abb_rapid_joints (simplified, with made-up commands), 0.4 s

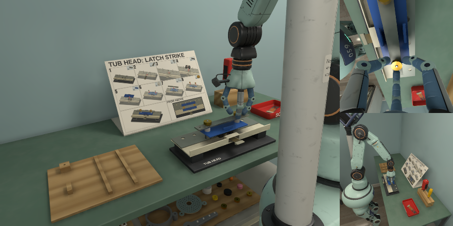R joints 8 4 138 3 31 29, 300 -38 110, 1 1 -100, 78 -63 0, 32, tips 0 -24 147, 21 12 147, -21 12 146. Torso joints 305. Base. Camera -234 500 422, 82 -43 -39, -48 -88 -4
MoveAbsJ [7.6,4.3,138.5,2.5,31.2,29.1], v10, fine, tool0;
g_MoveTo 32.0;
Set_thumb [0.0,-23.9,146.8];
Set_index [20.8,12.0,146.8];
Set_middle [-20.8,12.3,146.4];
Set_torso [305.1];
Set_base [0.0,0.0,0.0];

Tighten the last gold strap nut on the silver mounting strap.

MoveAbsJ [7.5,4.4,138.3,2.0,31.5,-24.8], v10, fine, tool0;
Set_thumb [0.0,-24.0,146.8];
Set_index [20.3,11.5,146.7];
Set_middle [-20.9,12.3,146.4];
